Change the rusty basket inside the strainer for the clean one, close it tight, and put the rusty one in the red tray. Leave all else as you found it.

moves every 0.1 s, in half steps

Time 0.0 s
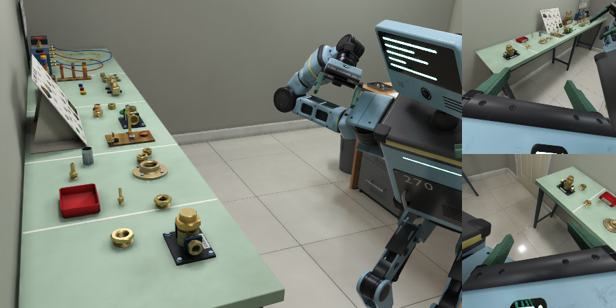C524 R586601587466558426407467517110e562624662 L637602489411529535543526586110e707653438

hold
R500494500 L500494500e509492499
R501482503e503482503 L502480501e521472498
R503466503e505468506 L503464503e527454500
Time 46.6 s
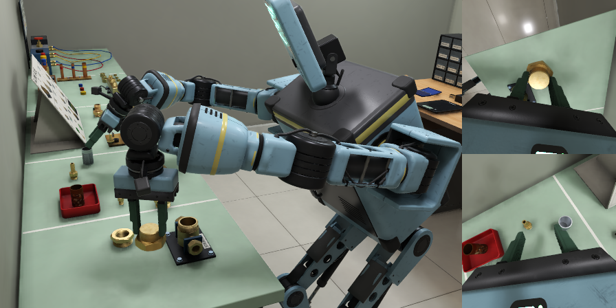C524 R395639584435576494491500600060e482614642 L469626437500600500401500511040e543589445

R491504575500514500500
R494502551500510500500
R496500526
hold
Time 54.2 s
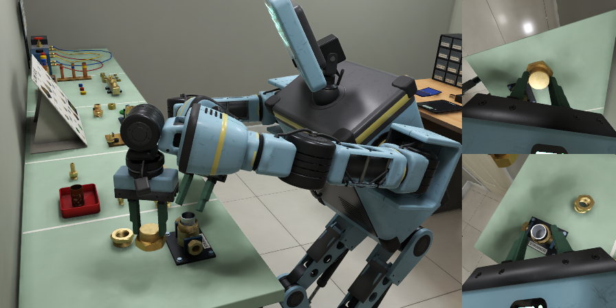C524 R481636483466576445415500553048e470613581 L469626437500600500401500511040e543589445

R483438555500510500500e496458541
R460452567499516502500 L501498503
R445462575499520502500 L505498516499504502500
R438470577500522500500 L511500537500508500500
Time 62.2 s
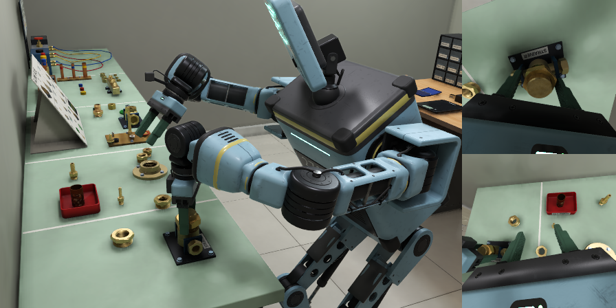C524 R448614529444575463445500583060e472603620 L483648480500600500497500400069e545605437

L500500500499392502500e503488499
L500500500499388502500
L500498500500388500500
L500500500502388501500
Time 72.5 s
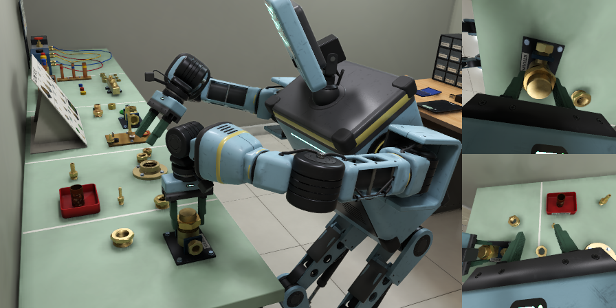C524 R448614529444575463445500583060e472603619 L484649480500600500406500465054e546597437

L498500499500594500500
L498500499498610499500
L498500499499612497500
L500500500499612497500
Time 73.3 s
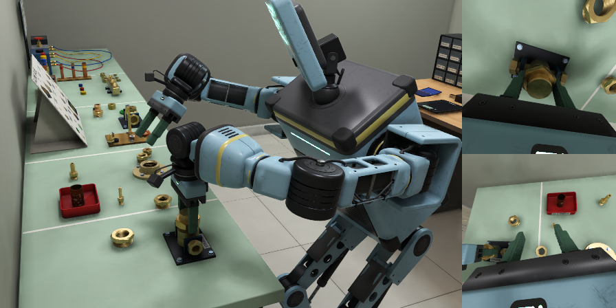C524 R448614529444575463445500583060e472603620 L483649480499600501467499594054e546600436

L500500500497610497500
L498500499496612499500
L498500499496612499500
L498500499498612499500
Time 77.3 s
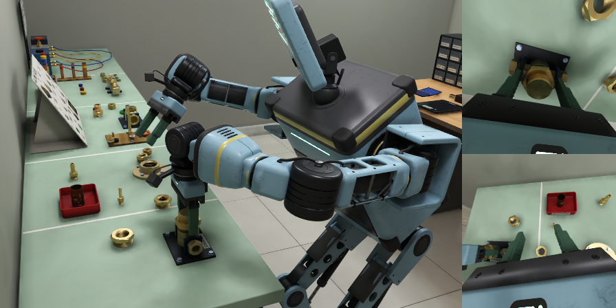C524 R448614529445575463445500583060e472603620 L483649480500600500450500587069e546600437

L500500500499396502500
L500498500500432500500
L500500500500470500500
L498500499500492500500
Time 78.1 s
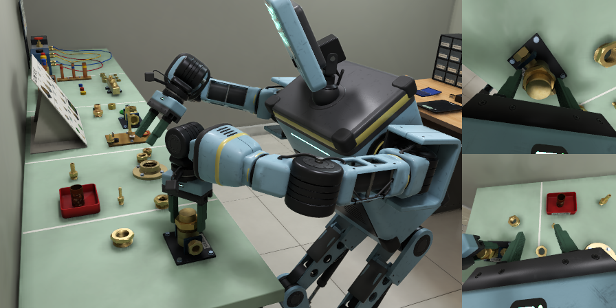C524 R448614529444575463445500583060e472603619 L483649480500600500413500549059e546599437

L500500500
hold
hold
hold
L498500499500542500500
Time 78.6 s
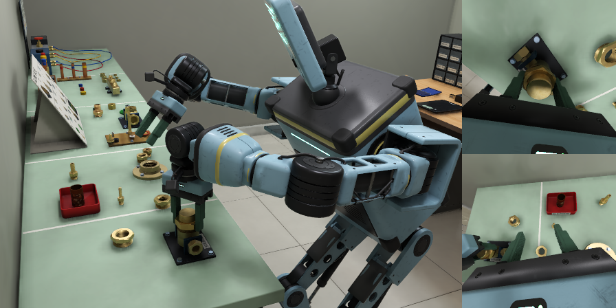C524 R448614529444575463445500583060e472603619 L484649480500600500415500552054e546599437

L498500499500586500500
L498500499500602500500
L498500499501602498500
L500500500501604498500
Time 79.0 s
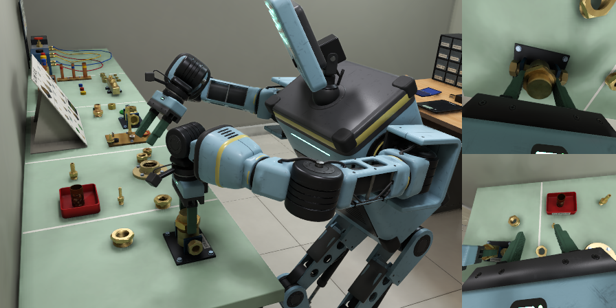C524 R448614529444575463445500583060e472603619 L484649480500600500473500596054e546601436

L498500499499604497500
L498500499498604499500
L497500501500602500500
L498500499498604499500e497498503
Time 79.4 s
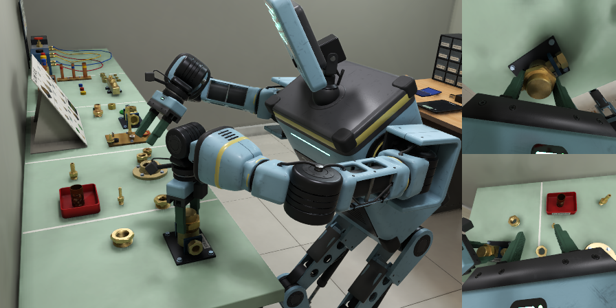C524 R448614529444574463445500583060e472603619 L484649480500600500548500588054e546602436

L500500500498602499500
L499500502498604499500
L499500502498602499500
L499500502499604497500
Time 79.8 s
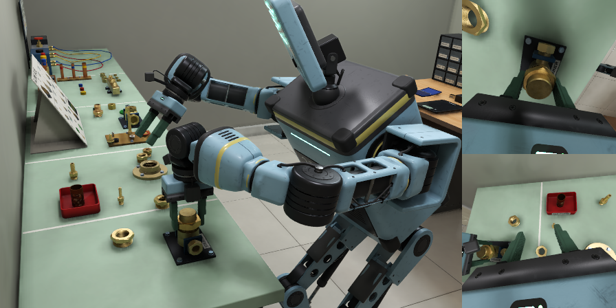C524 R448614529444575463445500583060e472603620 L483649480500600500595500530054e546603436

L499500502499602497500
L499500502501604498500
L499500502501602498500
L499500502499602497500
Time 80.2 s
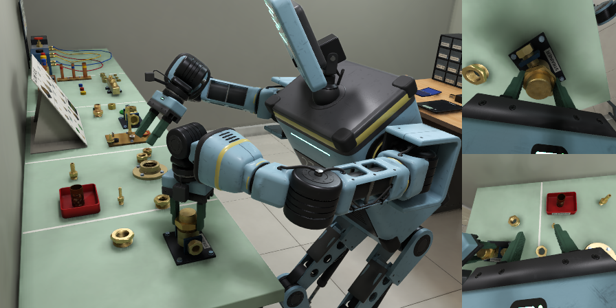C524 R448614529444575463445500583060e472603620 L483649480499600500589501455054e546604436

L499500502499604497500
L499500502499602497500
L499500502499598497500
L499500502497588497500
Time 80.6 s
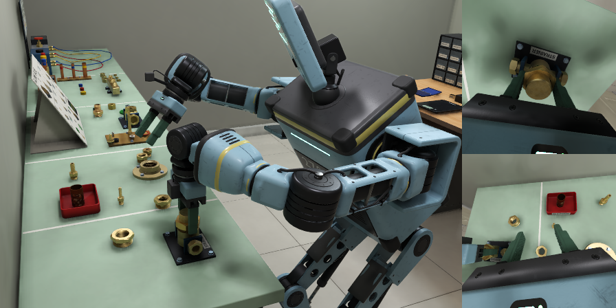C524 R448614529444575463445500583060e472603620 L483649480499600501536501407054e546605436

L499500502497572497500
L499500502496556499500
L499500502498542499500
L499500502498526499500
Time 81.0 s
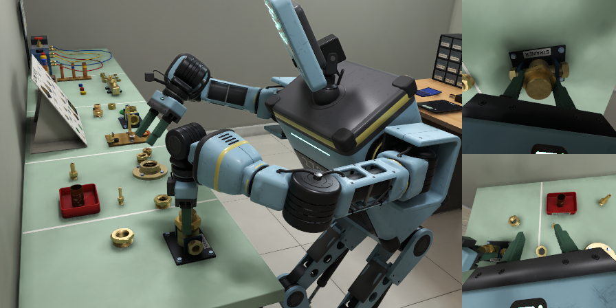C524 R448614529444575463445500583060e472603620 L483649480500600501502501400055e545606436

hold
hold
L499500502498508499514
hold
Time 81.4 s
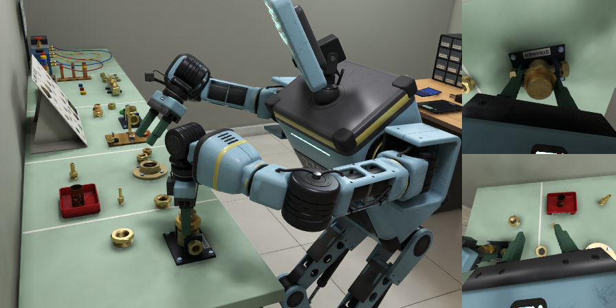C524 R448614529444575463445500583060e472603620 L483649480501600500499500400067e545606437

L500500500
hold
L501498498499502502511
L501484498
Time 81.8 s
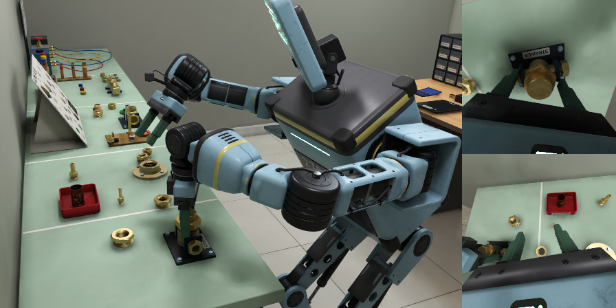C524 R448614529445575463445500583060e472603620 L483649480500600500497500400080e545605437

L500468500
L500446500
L504428501
L516420501e510440503
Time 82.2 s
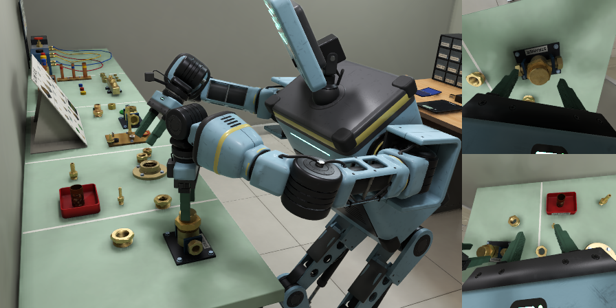C524 R448614529444575463445500583060e472603620 L484636480500600500497500400080e545600438

L531420501e523432493
L542428501e529436488
L547442502e531444487
L539460502e527462488
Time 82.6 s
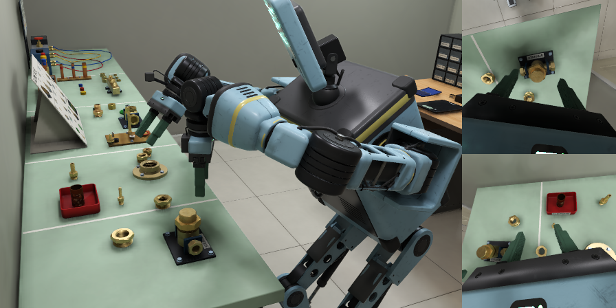C524 R448614529445575463445500583060e472603620 L493622480499600499497499400080e551586435

L527472500503498499500e518478491
L513488500
hold
hold
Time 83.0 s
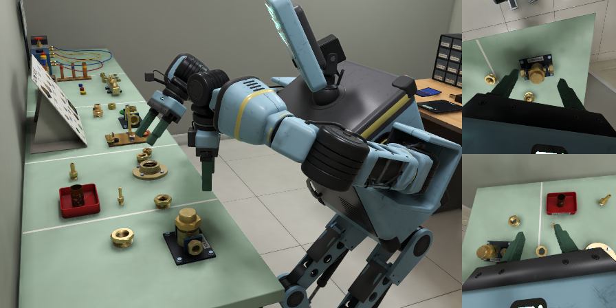C524 R448614529445575463445500583060e472603619 L496619480500600500497500400080e554583434

L500500500
hold
hold
hold
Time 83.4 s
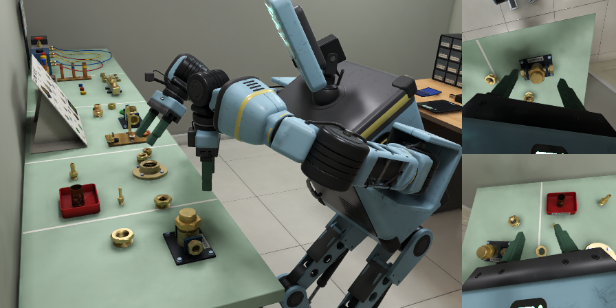C524 R448614529444575463445500583060e472603619 L496619480500600500497500400080e554583434

hold
hold
hold
hold
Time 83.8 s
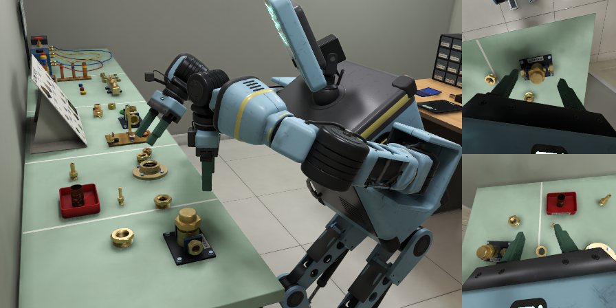C524 R448614529445575463445500583060e472603619 L496619480500600500497500400080e554583434

done
